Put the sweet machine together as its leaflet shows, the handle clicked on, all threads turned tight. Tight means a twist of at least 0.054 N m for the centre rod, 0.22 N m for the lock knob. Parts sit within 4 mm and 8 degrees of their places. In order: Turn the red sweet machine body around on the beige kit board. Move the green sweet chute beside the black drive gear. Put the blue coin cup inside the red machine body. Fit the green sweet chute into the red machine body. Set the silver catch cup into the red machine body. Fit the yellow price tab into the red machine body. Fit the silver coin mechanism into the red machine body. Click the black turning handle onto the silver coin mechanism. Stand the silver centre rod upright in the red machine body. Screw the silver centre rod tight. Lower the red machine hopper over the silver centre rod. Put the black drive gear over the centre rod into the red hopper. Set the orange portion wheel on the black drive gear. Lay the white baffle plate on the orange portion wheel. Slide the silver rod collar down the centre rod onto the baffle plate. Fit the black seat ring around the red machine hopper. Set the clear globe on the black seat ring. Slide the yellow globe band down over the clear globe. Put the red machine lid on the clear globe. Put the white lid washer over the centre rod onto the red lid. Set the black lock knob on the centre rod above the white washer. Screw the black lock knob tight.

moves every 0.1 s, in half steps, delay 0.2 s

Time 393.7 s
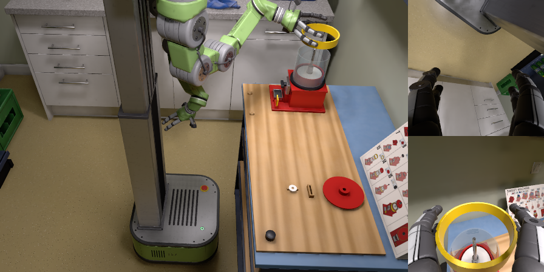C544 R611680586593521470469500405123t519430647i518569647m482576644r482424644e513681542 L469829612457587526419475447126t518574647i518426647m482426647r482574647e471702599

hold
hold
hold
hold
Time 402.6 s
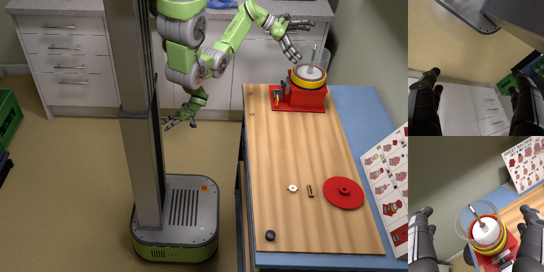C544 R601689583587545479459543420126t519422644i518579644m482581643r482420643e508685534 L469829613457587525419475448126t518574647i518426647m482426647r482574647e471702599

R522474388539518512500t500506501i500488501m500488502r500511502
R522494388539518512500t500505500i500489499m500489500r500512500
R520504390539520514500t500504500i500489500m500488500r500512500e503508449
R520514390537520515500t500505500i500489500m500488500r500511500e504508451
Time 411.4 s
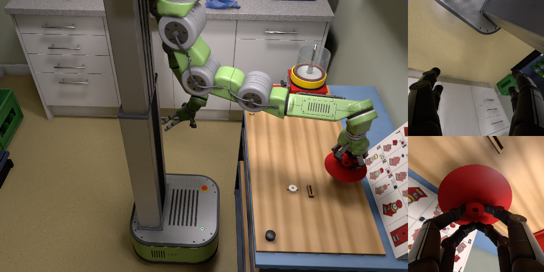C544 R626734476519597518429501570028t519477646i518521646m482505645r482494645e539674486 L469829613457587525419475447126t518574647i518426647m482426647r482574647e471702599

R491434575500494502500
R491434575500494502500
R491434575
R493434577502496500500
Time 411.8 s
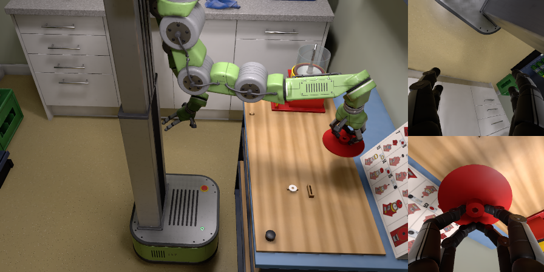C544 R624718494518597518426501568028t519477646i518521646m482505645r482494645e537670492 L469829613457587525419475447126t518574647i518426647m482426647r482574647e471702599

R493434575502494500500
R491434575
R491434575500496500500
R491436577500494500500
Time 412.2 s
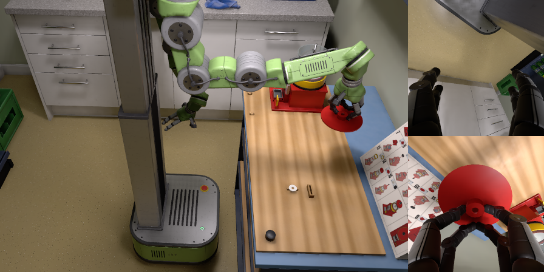C544 R623707507517597519424501565028t519477646i518521646m482505645r482494645e537664498 L469829613457587525419475447126t518574647i518426647m482426647r482574647e471702599

R491440577
R491442579500496502500
R489446583502494502500
R490450585502494500500
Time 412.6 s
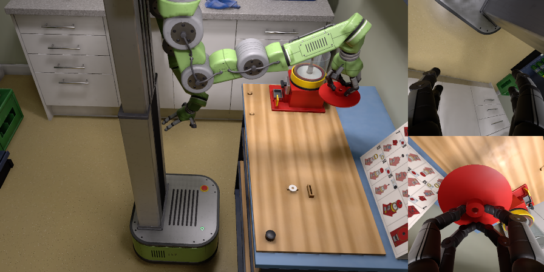C544 R621694524517597520423501563028t519477646i518521646m482505645r482494645e538656505 L469829613457587525419475447126t518574647i518426647m482426647r482574647e471702599

R490456587500496500500
R488460589500496500500
R488468591500496500500
R488474591500496500500e512488545
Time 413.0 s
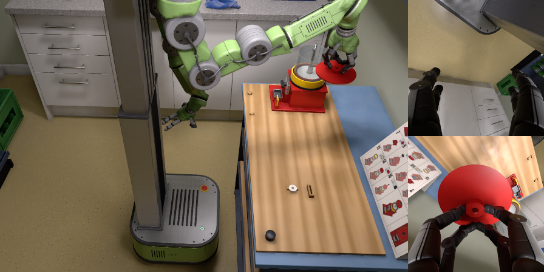C544 R619683545516597520420500560028t519477646i518521646m482505645r482494645e539649513 L469829613457587525419475447126t518574647i518426647m482426647r482574647e471702599

R488482593502494500500e516498547
R489488595
R489492595500496500500
R489496595500496500500
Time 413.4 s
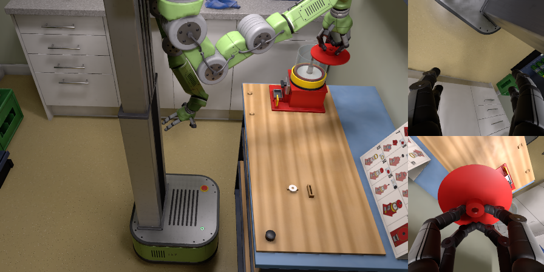C544 R617680562515597521418500557028t519477646i518521646m482505645r482494645e542647523 L469829613457587525419475447126t518574647i518426647m482426647r482574647e470702599

R488498593502496498500
R488502587502496498500
R490508569
R493512551502498500500
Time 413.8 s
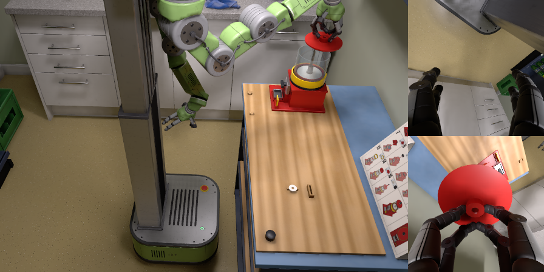C544 R615679585514597521416500555028t519477646i518521646m482505645r482494645e543644534 L469829613457587525419475448126t518574647i518426647m482426647r482574647e470702599

R496512524
R496510504
R498508496
R498506496
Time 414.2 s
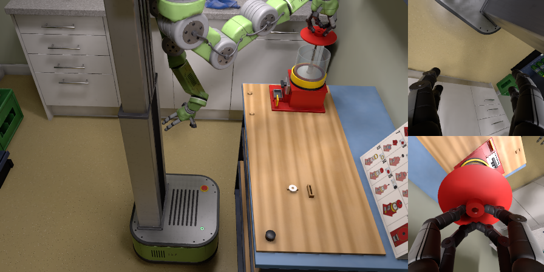C544 R614682592514597522416500554028t519477646i518521646m482505645r482494645e544644537 L469829613457587525419475448126t518574647i518426647m482426647r482574647e470702599

R498504496
hold
R498500498
R498500498
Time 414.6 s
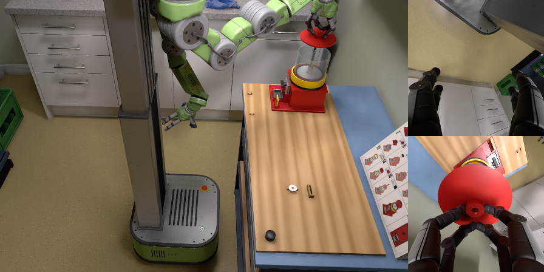C544 R614684592514597522416500554028t519477646i518521646m482505645r482494645e544645537 L469829613457587525419475448126t518574647i518426647m482426647r482574647e470702599

hold
hold
hold
hold
hold
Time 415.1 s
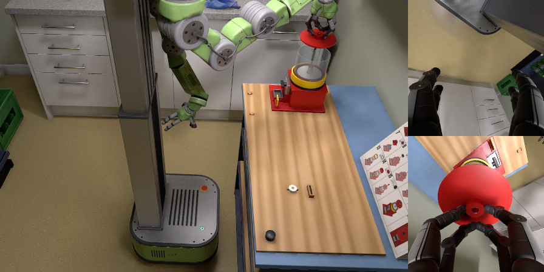C544 R614684592514597522416500554028t519477646i518521646m482505645r482494645e544645537 L469829613457587525419475448126t518574647i518426647m482426647r482574647e470702599

R495498494
hold
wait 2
R498512496498500500500
R498524496498500498500
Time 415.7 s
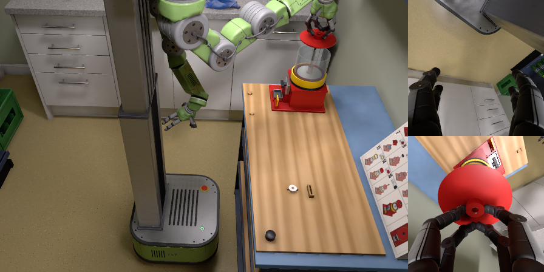C544 R614684592514597522416500554028t519477646i518521646m482505645r482494645e543645537 L469829613457587525419475447126t518574647i518426647m482426647r482574647e470702599

R496530496
R496532496
R496544496
R498550498
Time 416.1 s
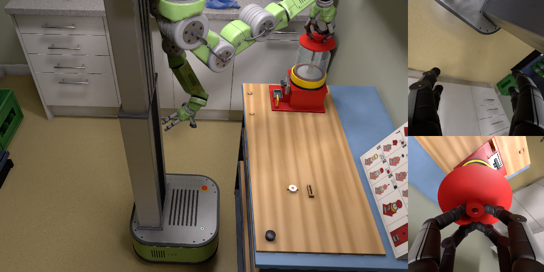C544 R614689591515597521416501554028t519477646i518521646m482505645r482494645e543650537 L469829613457587525419475448126t518574647i518426647m482426647r482574647e470702599

R498542498
R498526498
R498512496
hold
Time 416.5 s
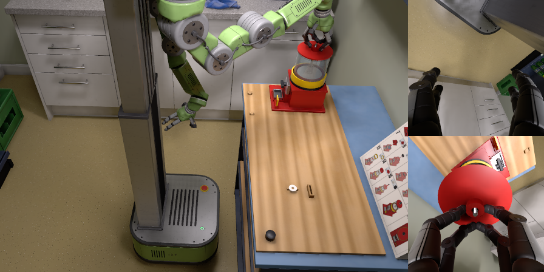C544 R614699592515597521416501554028t519477646i518521646m482505645r482494645e542655536 L469829613457587525419475448126t518574647i518426647m482426647r482574647e470702599

hold
hold
hold
R500506498
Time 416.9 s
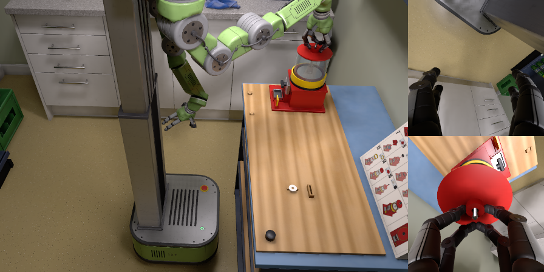C544 R614699591515597521416501554028t519477646i518521646m482505645r482494645e542655536 L469829613457587525419475448126t518574647i518426647m482426647r482574647e470702599

hold
R500506498
R498506500
hold
R496506500
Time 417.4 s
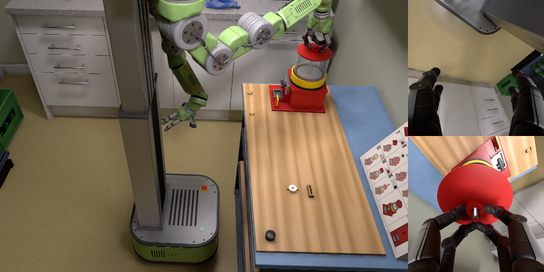C544 R614699592515597521416501554028t519477646i518521646m482505645r482494645e542654536 L469829613457587525419475448126t518574647i518426647m482426647r482574647e470702599

R494506499
hold
R494506497
R493506495
R495506494
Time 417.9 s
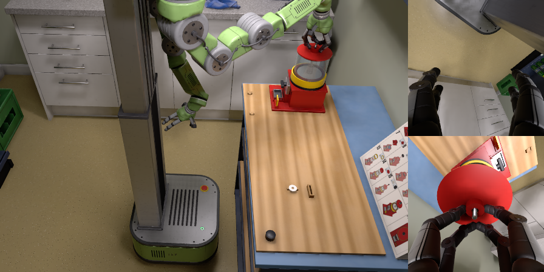C544 R614699592515597521416502554028t519477646i518521646m482505645r482494645e542655536 L469829613457587525419475448126t518574647i518426647m482426647r482574647e470702599

R497506492
hold
R499506494
R502506496
